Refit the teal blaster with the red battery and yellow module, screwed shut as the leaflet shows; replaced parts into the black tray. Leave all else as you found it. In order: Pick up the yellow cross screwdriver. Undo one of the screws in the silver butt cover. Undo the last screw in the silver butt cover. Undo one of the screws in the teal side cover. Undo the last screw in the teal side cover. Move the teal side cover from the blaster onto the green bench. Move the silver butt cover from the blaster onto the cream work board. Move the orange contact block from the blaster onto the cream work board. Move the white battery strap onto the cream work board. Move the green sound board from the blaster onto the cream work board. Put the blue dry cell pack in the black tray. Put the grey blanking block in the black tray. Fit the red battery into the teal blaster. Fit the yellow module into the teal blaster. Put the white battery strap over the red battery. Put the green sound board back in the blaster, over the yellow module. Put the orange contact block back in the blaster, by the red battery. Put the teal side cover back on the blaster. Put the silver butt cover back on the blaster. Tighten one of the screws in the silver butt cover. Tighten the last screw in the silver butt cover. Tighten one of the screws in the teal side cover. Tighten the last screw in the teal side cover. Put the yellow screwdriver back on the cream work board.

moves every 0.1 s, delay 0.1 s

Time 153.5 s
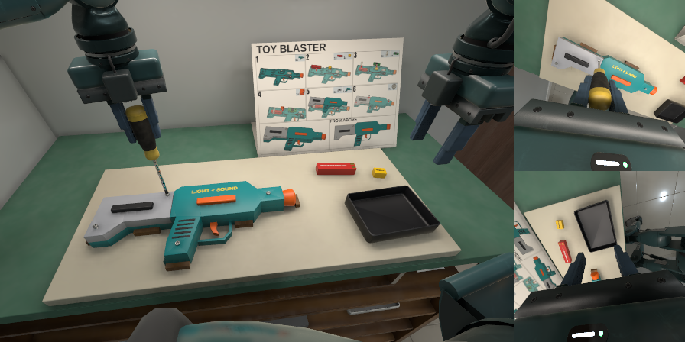C543 R568563328500600500512500401052e621537285 L451563336501600501585499552029e403515277 E481543

L500502500499438499500e503491498
L501502500500438499500
L501502500500443500500
L501502500500463500500
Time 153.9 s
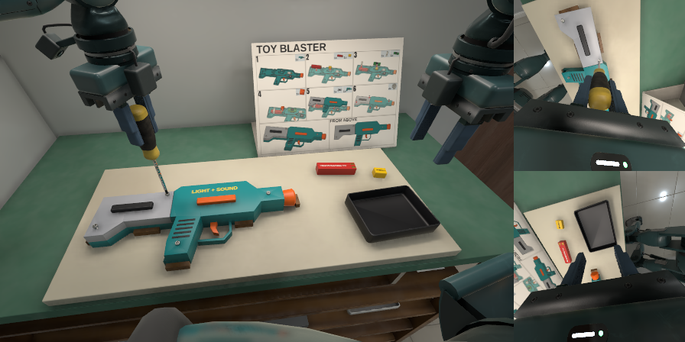C543 R568563328500600500512500401052e621537285 L451563336500600501524499597029e404512276 E481543

hold
L500502500500497499500
hold
hold
